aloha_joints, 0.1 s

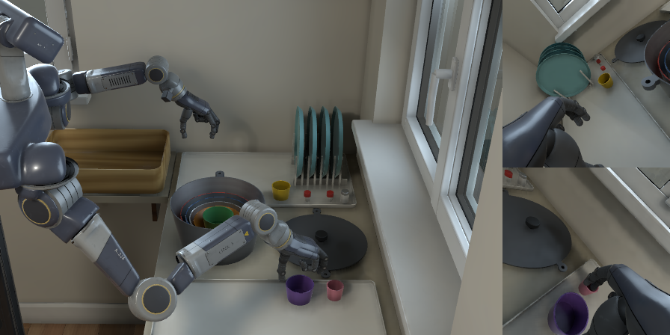R joints 33 50 -56 74 29 -66 18, 643 -202 88, 3 0 -100, 100 8 3, 82, tips 15 -2 124, 24 95 125, 6 95 125, -10 40 66, -21 39 60. L joints 80 78 -80 96 76 -64 4, 503 380 193, 0 0 -100, -99 17 0, 68, tips 15 -5 125, 24 -88 125, 6 -88 125, -10 -40 66, -21 -39 60. Torso joints 585. Base. Camera 167 -1486 1206, 22 83 -51, 97 -26 1
[1.399, 1.358, -1.391, 1.675, 1.328, -1.123, 0.072, 0.71, 0.015, -0.005, 0.125, 0.024, -0.088, 0.125, 0.006, -0.088, 0.125, -0.010, -0.040, 0.066, -0.021, -0.039, 0.060, 0.575, 0.881, -0.969, 1.284, 0.514, -1.161, 0.311, 0.85, 0.015, -0.002, 0.124, 0.024, 0.095, 0.125, 0.006, 0.095, 0.125, -0.010, 0.040, 0.066, -0.021, 0.039, 0.060, 0.585, 0.000, 0.000, 0.000]

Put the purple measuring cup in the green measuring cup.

[1.399, 1.358, -1.391, 1.675, 1.328, -1.123, 0.072, 0.71, 0.015, -0.005, 0.125, 0.024, -0.088, 0.125, 0.007, -0.088, 0.125, -0.010, -0.040, 0.065, -0.021, -0.039, 0.059, 0.574, 0.876, -0.970, 1.279, 0.511, -1.153, 0.309, 0.86, 0.015, -0.002, 0.124, 0.024, 0.095, 0.125, 0.006, 0.096, 0.125, -0.010, 0.040, 0.066, -0.021, 0.039, 0.060, 0.585, 0.000, 0.000, 0.000]
